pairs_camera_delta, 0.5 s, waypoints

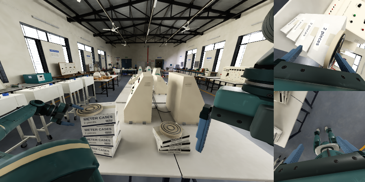R 170 121 142, 0 96 29, 68 21 -70, 110. L -406 173 619, 68 42 61, 48 -87 6, 110. Camera 680, 0 -96 -29

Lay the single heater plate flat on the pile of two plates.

R: position x=-1 y=-1 z=+2 rotation rx=-0.1 ry=+0.0 rz=-0.1 | L: position x=-6 y=-7 z=-4 rotation rx=-0.4 ry=-0.1 rz=+0.4 grip=-13
